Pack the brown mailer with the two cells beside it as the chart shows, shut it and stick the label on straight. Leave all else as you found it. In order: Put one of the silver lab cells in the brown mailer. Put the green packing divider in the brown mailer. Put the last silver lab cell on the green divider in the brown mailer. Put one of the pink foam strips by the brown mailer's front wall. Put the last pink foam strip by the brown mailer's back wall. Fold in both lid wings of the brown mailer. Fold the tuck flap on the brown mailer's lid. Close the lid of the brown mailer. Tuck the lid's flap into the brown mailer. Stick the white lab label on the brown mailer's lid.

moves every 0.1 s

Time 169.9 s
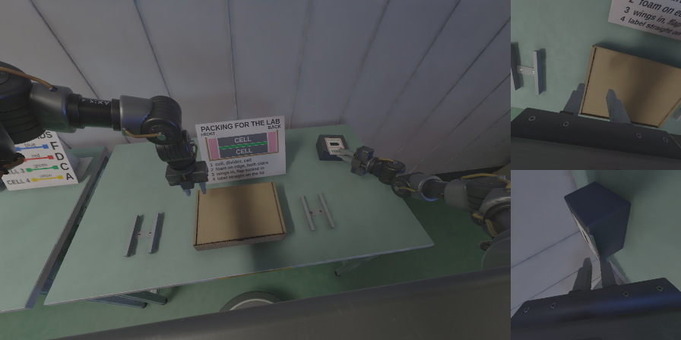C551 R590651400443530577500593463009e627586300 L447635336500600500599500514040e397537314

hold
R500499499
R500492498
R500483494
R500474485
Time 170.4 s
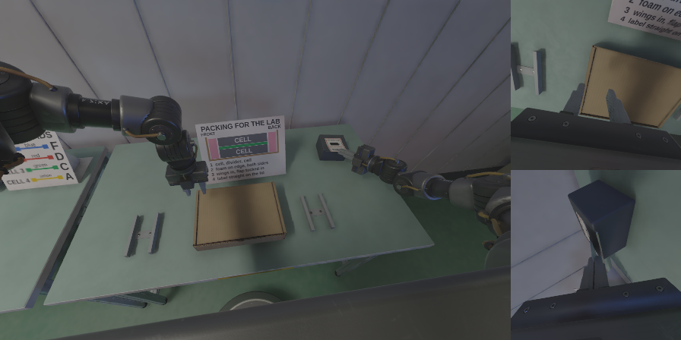C551 R590648399443530577500593463000e629583299 L447635336500600500599500514040e397537314

R498469478
R490476475
R479488474499499500500
R466496473498498500500e507490495
R456499472498498500500
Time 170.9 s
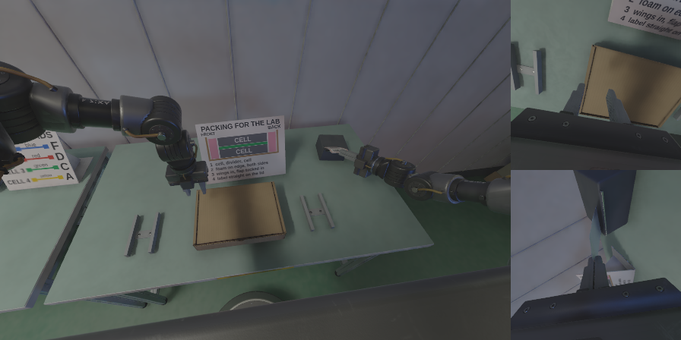C551 R582639388443531576500593462000e638573292 L447635336500600500599500514040e397537315

R451500471499498500500
R449501471498498500500
R450500471498498500500
R450501471498497500500
R451501472e490511509
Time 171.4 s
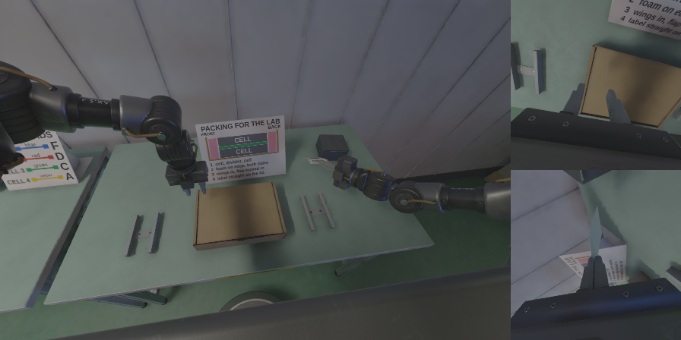C551 R557639373441534573502591459000e637575293 L447635336500600500599500514040e397537315

R450500472499498501500e488511512
R450499471498498500500
R450498470498498500500
R450498470498498500500
R451498470498498500500
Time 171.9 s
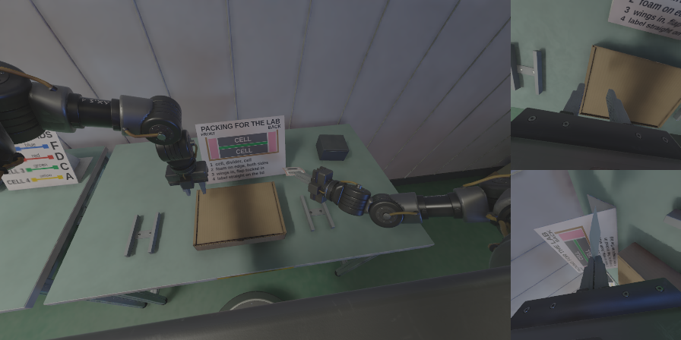C551 R533639358439536570503590457000e630583299 L447635336500600500599500514040e397537315

R451496470498498500500e475523513
R452495470498498500500e472525513
R451496469498498500500e468529511
R452495470499498500500e465533508
R452495469499498500500e461535505
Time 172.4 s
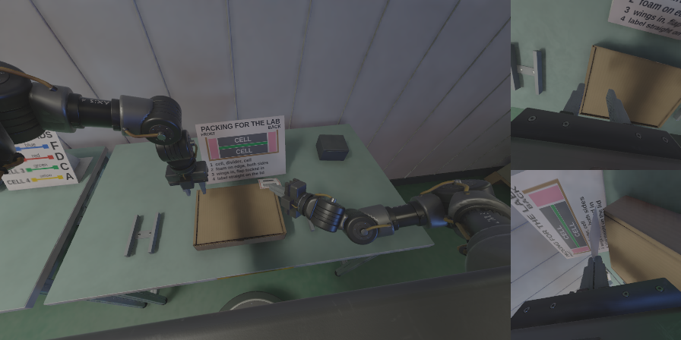C551 R508637343436538567505589454000e615597304 L447635336500600500599500514040e397537314

R452496468498498500500e457538501
R452496468e452541496
R454498470498499500500
R462503475
R472508482499499500500
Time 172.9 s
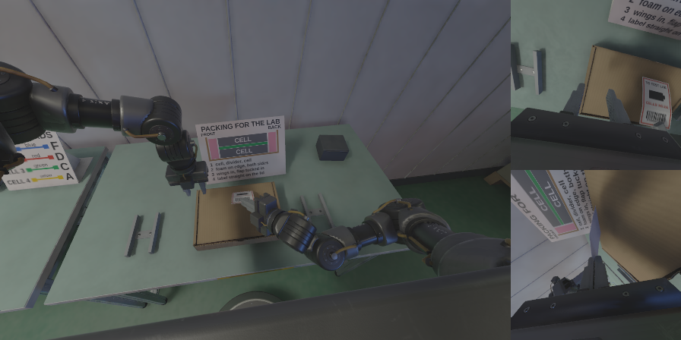C551 R485636328435541564507587451000e593616302 L447635336500600500599500514040e397537315

R486507490
hold
R500500500
hold
hold
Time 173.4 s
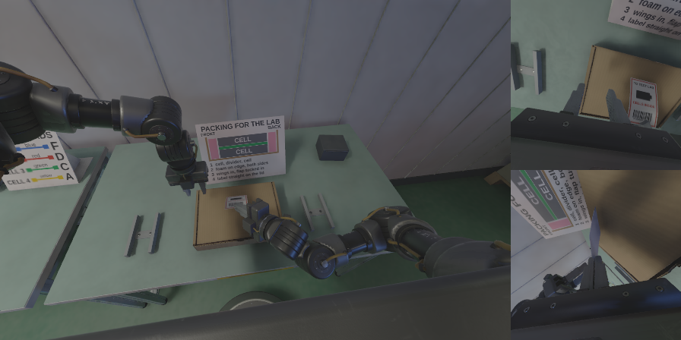C551 R481638325434541563507587451000e588620300 L447635336500600500599500514040e397537314

R500507498500498500500 L520503502493500499500
R501515496 L541507504487500498500
R503522493500498501500 L554511506485501498500
R504523489500499501500e502507490 L553513506487501499500
R502524488 L549518505491500499500
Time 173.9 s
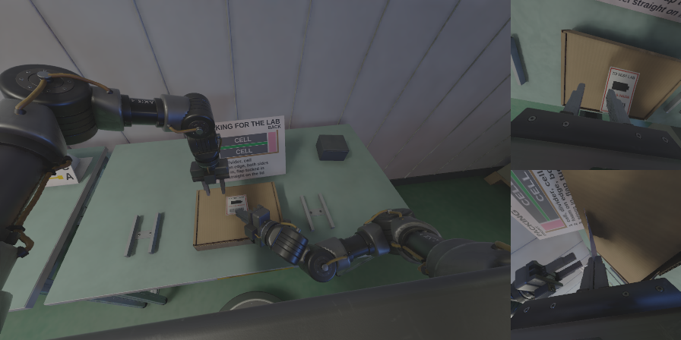C551 R482645322433540562507587451000e590620297 L465639338502598482599500514040e417543320

R500522489 L543524504495500499500
R499515493 L530535503
L519541503
L508533502
R500499499500500500514 L502518501
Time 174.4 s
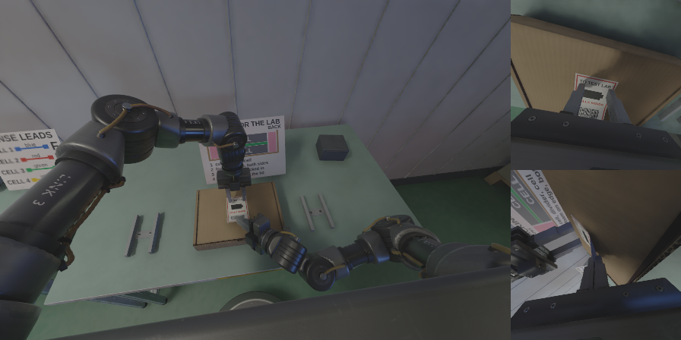C551 R482652320433540562507587451000e590623294 L479655339503597477599500513040e435557321

R499498499500500500512
R500497499 L499502499
R505495496
R510493492
R514491488
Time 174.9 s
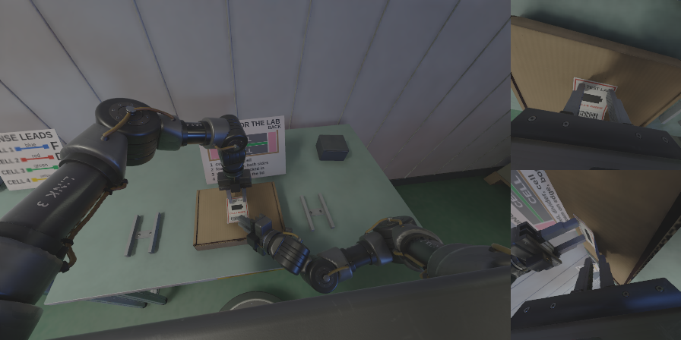C551 R484650318432540562508587451012e592623293 L480656340503597478599500513040e436557321

R518489487
R528485491 L500502496
R539481496500500500540e537483496 L500502492
R545479504500500500540e545472503 L501502486
R545479510500500500540e547463507 L502502481e491499500
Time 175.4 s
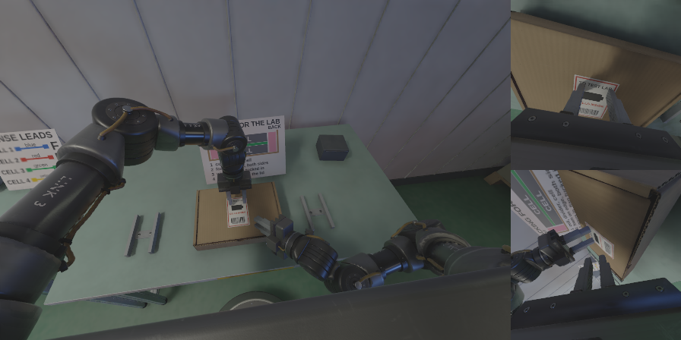C551 R500642315433541562508587451020e607617290 L480656337503598478599500513040e434557321

R541481519500500500540e545454513 L503502478
R538483527500500500540 L503502478
R536484532500500500540 L503502478
R535485534500500500540 L503502478
R534485535500500500532 L503502478
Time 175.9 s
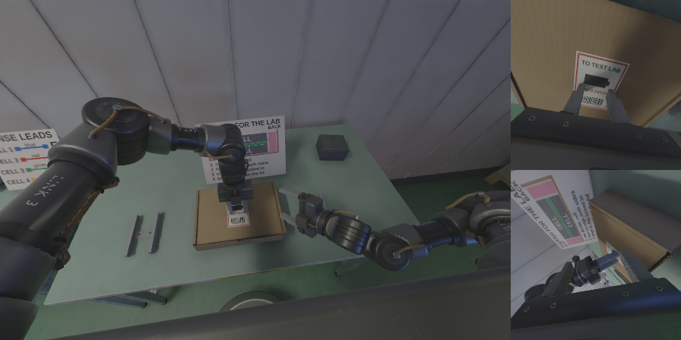C551 R519633328433540562508587451092e627591295 L481656328503598479599500513040e431557321

R532487533 L503502477
R521491521 L502502478
L502502478
L502502478
L502500479
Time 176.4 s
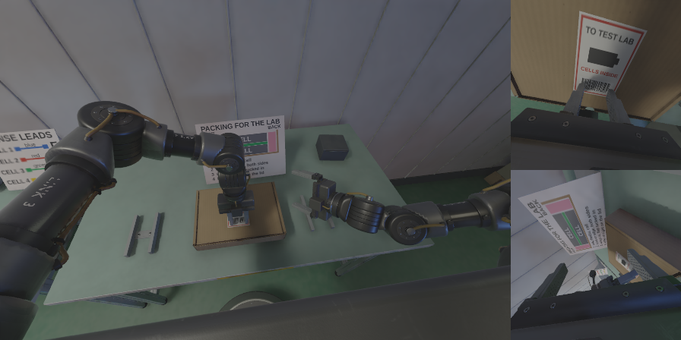C551 R528629337433541562508587451110e635578295 L482656318503598478599500513040e428559321

L502490486
L500478495500499500540
L491468509504499500540
R500500500 L482466518508500501540
L476465524510500501540e478464499
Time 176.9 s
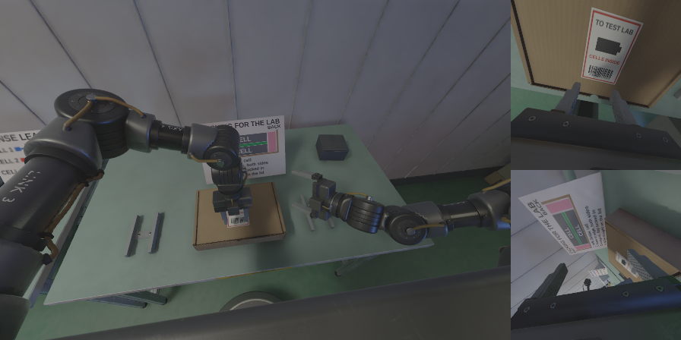C551 R528629337433541562508587451110e634579295 L479645317503599483599500514063e423551321

L475466524510500501540e479464497
L476466523510500501533
L478468521510500502500
L486479514507500501500
L494492506
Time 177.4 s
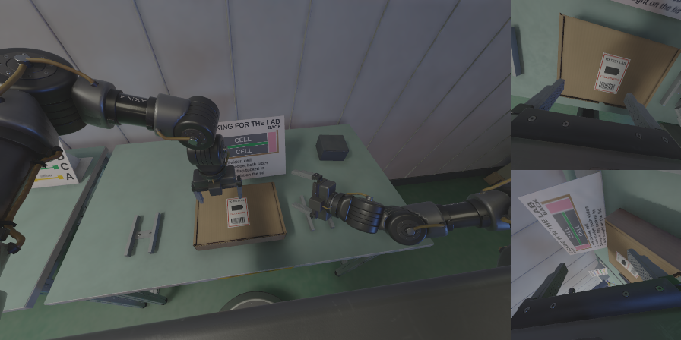C551 R528629337433541562508587451110e635579295 L469630328501600500599499514110e413536319

hold
hold
hold
hold
hold
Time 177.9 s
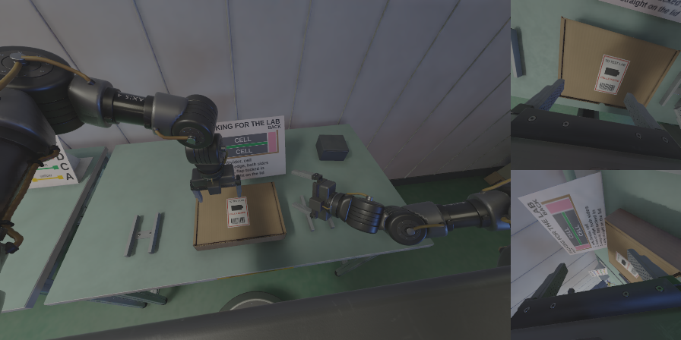C551 R528630337433541562508587451110e635579295 L468630328501600500599499514110e413536319

hold
hold
hold
hold
hold
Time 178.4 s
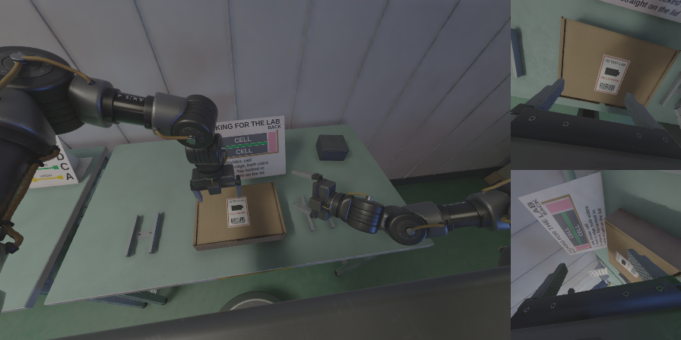C551 R528630337433541562508587451110e635579295 L468630328501600500599499514110e413536319

done
